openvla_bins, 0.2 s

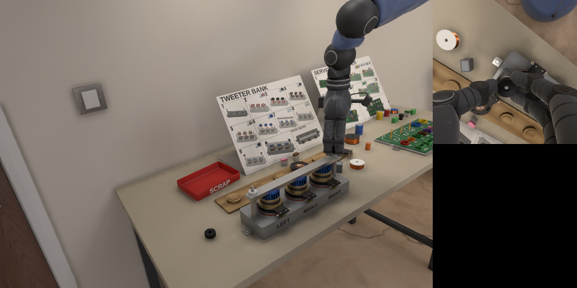R 352 9 846, 12 91 39, -45 40 -80, 16, tips 0 -20 175, 15 18 176, -15 19 177. Base. Camera 1382, -11 -91 -40

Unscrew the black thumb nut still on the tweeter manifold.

128 128 128 120 65 100 2 128 128 128 128 128 128 128 128 128 128 128 128
